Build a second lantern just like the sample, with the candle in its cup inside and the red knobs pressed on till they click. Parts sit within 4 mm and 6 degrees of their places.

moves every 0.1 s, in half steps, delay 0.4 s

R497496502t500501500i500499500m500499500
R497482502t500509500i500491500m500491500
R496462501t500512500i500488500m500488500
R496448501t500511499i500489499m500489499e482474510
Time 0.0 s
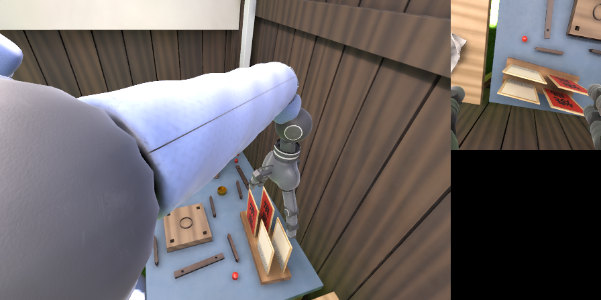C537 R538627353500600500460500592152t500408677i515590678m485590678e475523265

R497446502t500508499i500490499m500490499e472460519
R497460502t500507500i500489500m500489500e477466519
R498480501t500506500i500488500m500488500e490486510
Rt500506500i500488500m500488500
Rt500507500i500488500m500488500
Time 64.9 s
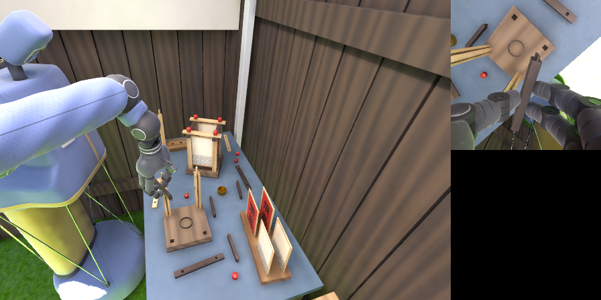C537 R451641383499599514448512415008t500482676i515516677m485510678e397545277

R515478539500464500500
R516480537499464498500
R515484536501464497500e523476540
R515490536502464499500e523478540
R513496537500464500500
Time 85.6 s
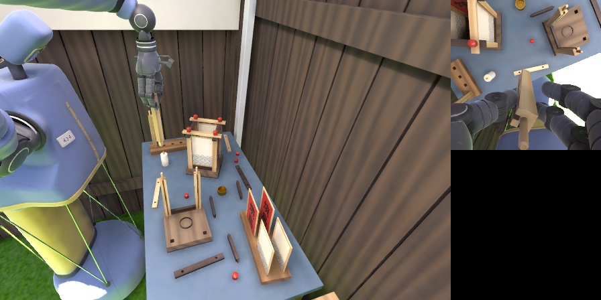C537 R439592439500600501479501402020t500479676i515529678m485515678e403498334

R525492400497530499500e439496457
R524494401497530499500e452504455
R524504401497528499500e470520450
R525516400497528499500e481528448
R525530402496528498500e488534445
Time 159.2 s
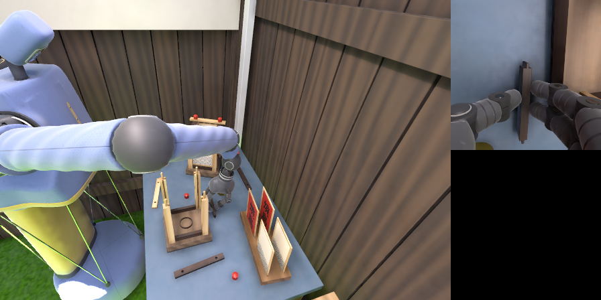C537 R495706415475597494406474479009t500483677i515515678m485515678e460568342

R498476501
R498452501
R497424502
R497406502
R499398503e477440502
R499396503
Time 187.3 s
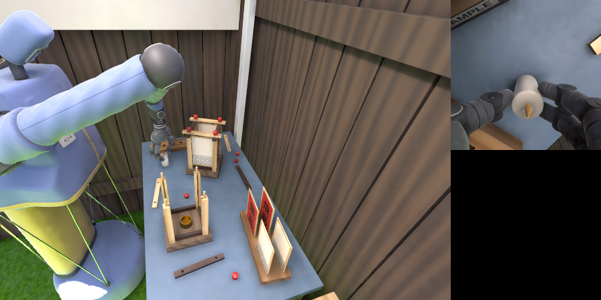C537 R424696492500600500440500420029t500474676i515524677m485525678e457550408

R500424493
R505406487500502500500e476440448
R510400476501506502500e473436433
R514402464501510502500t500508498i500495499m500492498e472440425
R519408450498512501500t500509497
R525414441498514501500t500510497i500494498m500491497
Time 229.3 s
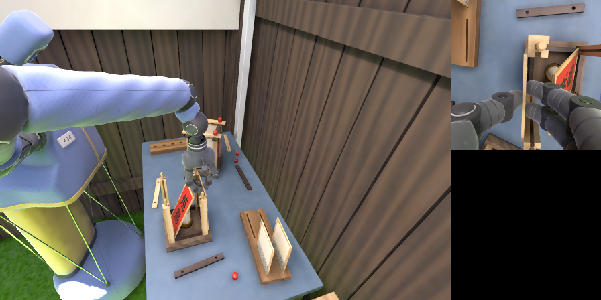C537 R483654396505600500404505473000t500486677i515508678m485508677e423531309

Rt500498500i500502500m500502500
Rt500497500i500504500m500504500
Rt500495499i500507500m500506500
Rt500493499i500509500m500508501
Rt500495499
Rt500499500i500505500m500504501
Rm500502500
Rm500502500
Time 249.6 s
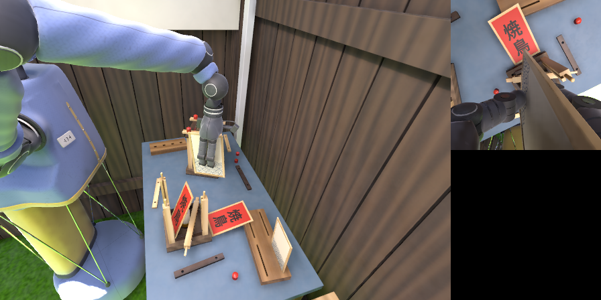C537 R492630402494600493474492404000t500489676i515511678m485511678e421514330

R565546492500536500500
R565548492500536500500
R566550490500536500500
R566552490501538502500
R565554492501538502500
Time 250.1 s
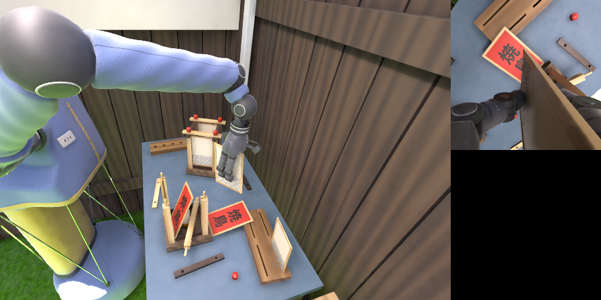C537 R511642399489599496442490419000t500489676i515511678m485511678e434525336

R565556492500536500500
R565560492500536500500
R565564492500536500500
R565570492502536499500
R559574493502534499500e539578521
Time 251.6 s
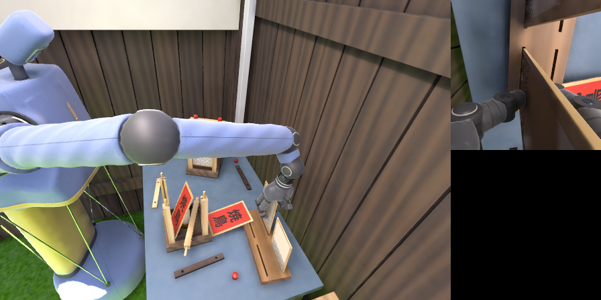C537 R550686393486599508403488478000t500489676i515511678m485511678e461568348

R497504499
R498504501
R498504504
R497504502
R498504501
R498504501
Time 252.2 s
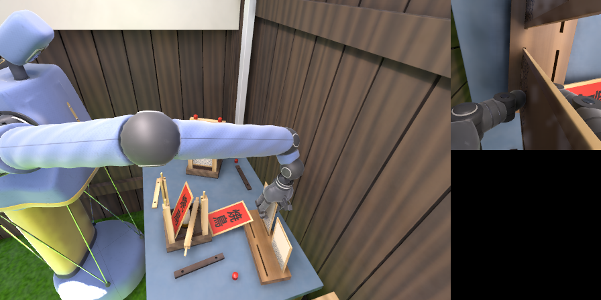C537 R550687393486599508403488478000t500489676i515510678m485511678e461568347

R497506502
R497506502
R498506501
R498506501
R497506502
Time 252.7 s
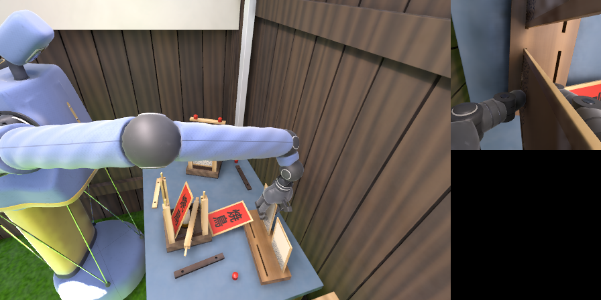C537 R550689393486599508403488478000t500489676i515511678m485510678e462569347

R497506502
R497506502
R498506501
R498506501
hold
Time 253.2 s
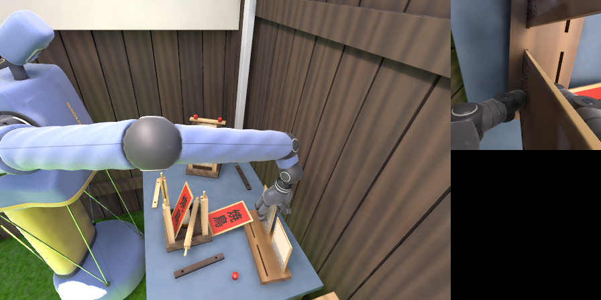C537 R550692393486599508403488478000t500489676i515511678m485510678e462571347

hold
hold
hold
hold
hold
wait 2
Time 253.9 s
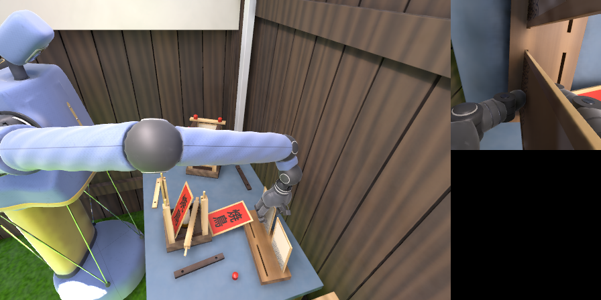C537 R550694393486599508403488478001t500488677i515511678m485511678e463572347

Rt500505498i500494497m500494497
Rt500501500i500499500m500499500
Rt500499500i500501500m500501500
Rt500497500i500502500m500503500
Rt500496500i500503500m500504500
Rt500493500i500506500m500506500
Rt500486500i500514500m500513500
Rt500485500i500515500m500515500
hold
Rm500506500
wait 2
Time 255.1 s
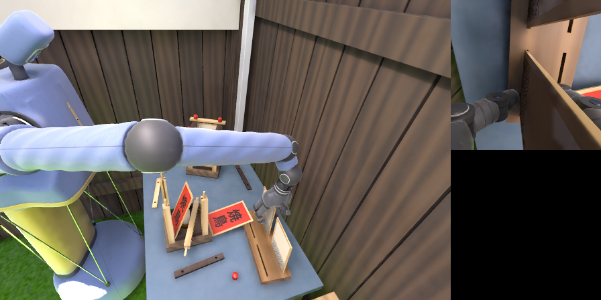C537 R550694393486599508403488478021t500477677i515521678m485521678e463572347

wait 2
R497476502
R497452502
R497426502
R497408502
R498396501
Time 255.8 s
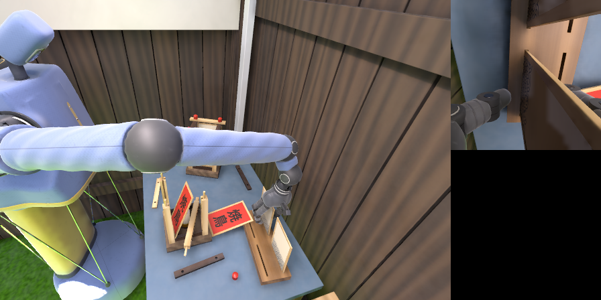C537 R550693393486599508403488478038t500469677i515529678m485529678e463572347

R499392503
R497392502
R491396501
R467408506493500505500e479436539
R438424512489498508500e471424539
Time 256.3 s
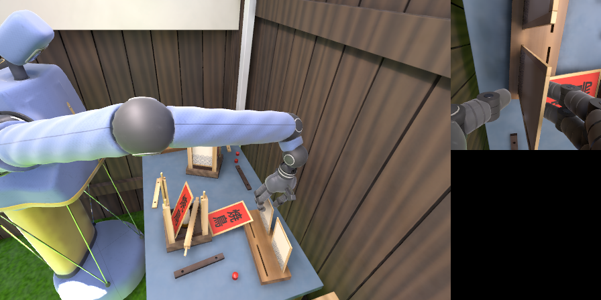C537 R550671393486599508403488478038t500469677i515530678m485530678e459561348

R415440515487496509500e469430529
R405456515485494510500e465430530
R399472512484494511500e467438530
R397478516484494511500e472450527
R395486517484494511500e470448538
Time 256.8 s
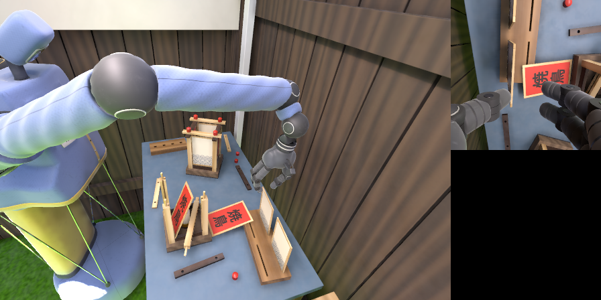C537 R541647394483599503404484478038t500469677i515530678m485530678e452542353

R395490517482496513500e473450541
R393494518482496513500e480464531
R395502517484494511500e483474529
R394510515485494513500e478466545
R397516516484496511500e484472547
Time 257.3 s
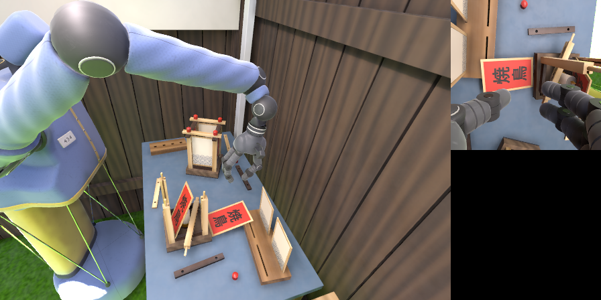C537 R514640397475596487407473476038t500469677i515530678m485530678e440524357

R402530517484496511500e500492532
R414544513485496510500
R445548509490498507500
R475544505
R491526504
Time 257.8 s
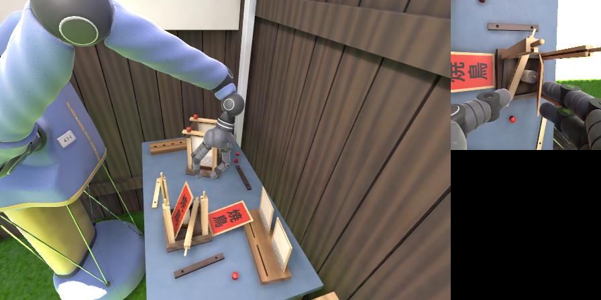C537 R485643401468590471411461477038t500469677i515530678m485530678e432513364

R494508502
hold
hold
R494506499499500503500t500505500i500495500m500496500
R491516494i500494500m500495500
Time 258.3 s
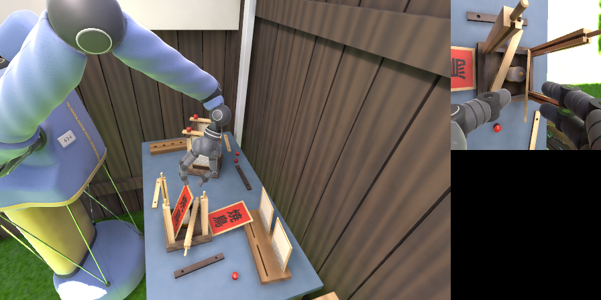C537 R475653402465587466413456478038t500469677i515530678m485530678e436516366

R490522492t500505500i500494500m500495500
R489520491499500503500t500505500i500494500m500495500
R487520492t500501500i500499500m500499500
R488520494t500504499i500496499m500497499
R489516495498500501500t500502500i500499500m500497500
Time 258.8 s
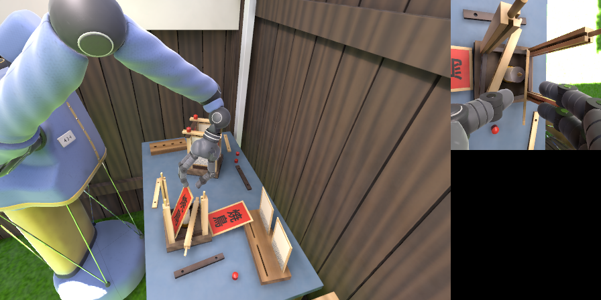C537 R474655400464587465413455478030t500473677i515525678m485526678e437518365

R491512494t500503499i500497499
R493508497t500505498i500496499m500496499
Rt500500501i500500501m500499500
Rt500499501i500501500
hold
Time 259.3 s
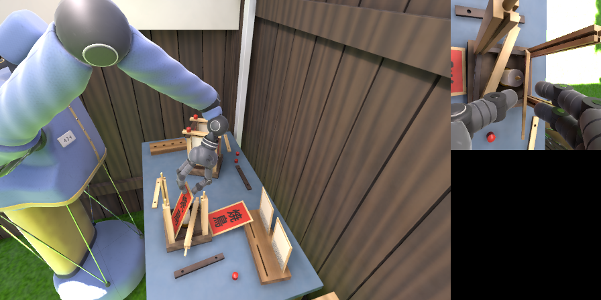C537 R472661398462586465414453479021t500478676i515521678m485522678e440521363

Rt500504500i500495500m500497500
Rt500505500i500496500m500496500
Rt500505500i500496500m500495500
Rt500505500i500495500m500496500
Rt500505500i500495500m500495500
Rt500505500i500495500m500495500
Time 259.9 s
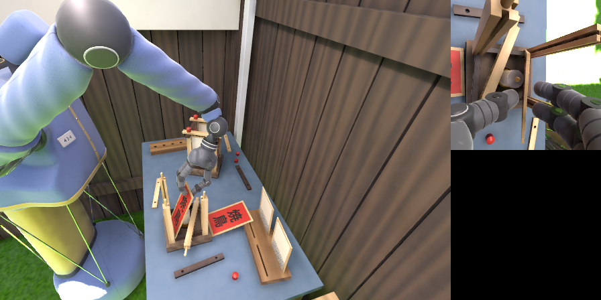C537 R471662398462586465414453479015t500481677i515518678m485519678e440522362

Rt500505500i500495500m500495500
Rt500501500i500499500m500495500
Rt500502499i500498499m500499499
Rt500505497i500496498m500497498
Rt500509496i500494497m500496497
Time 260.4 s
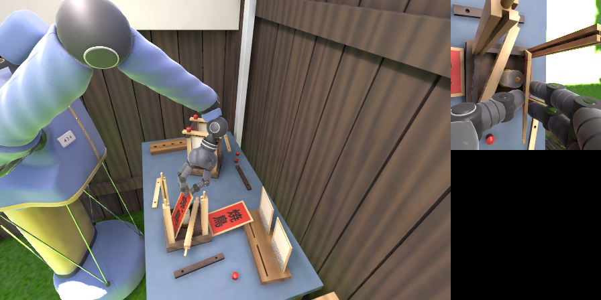C537 R471662398462586465414453479002t500488677i515512678m485512678e440522362

Rm500495498
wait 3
Rm500494498
hold
hold
R499486503t500510496i500492497m500492497
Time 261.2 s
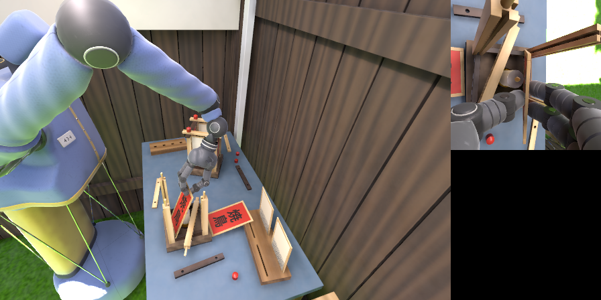C537 R471662398462586465414453479000t500489676i515511678m485511678e440522362

R498474501t500511495e491488508
R497468502e486482505
R496464501503500498500i500491497e483482493
R492452496508500494500e470474467
R486438490510502490500
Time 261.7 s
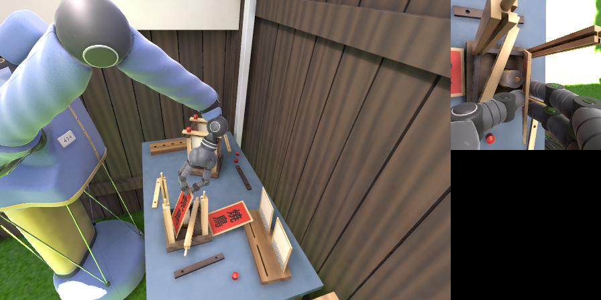C537 R472660398462586465414453479000t500489676i515511678m485511678e440521362

R480428485516502484500
R475426481520500479500
R468428478521500478500
R466432480522502480500e411484379
R464434479521502481500
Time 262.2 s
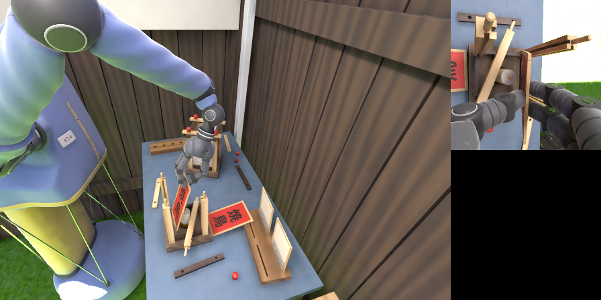C537 R470648396467590471411460477000t500489676i515511678m485511678e431513355

R461432479521500481500
R467426481519500485500e430528385
R476418487512500489500e446524416
R489414495507500495500e456496468
R495410503e462474505
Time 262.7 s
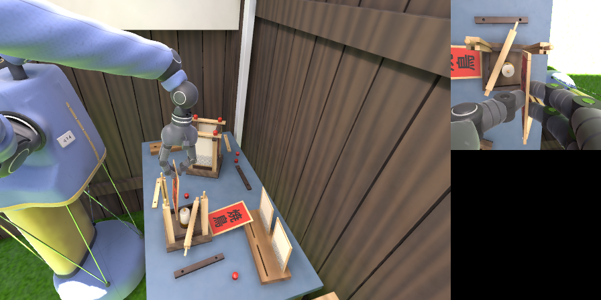C537 R462630390486599490406484471000t500489676i515511678m485511678e407506323

R492410506e464468518
R487414502e459466519
R472432495e449466514
R462456490e452476501
R471488493
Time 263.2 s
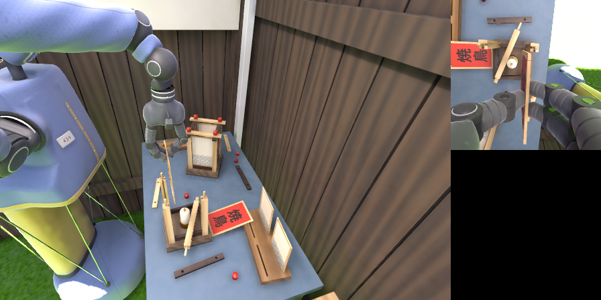C537 R458607388494600499405494470000t500489676i515511678m485511678e390506306

R487510499
R497514502
hold
hold
hold
